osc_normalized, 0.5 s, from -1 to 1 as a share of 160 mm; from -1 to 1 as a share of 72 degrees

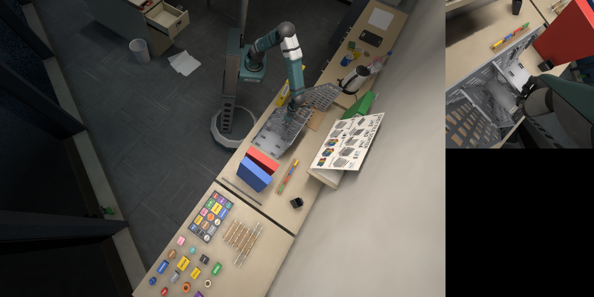R 328 -353 1065, 24 56 -79, -33 -72 -61, 0, tips 20 62 114, 23 74 99, 4 75 105. Base. Camera -101 -1117 2286, -1 37 -93, 100 9 3

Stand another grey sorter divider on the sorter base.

[0.002, -0.008, -0.070, 0.002, -0.002, -0.007, 1.00, 0.000, 0.000, 0.000, 0.000, 0.000, 0.000, 0.000, 0.000, 0.000, 0.000, 0.000, 0.000]
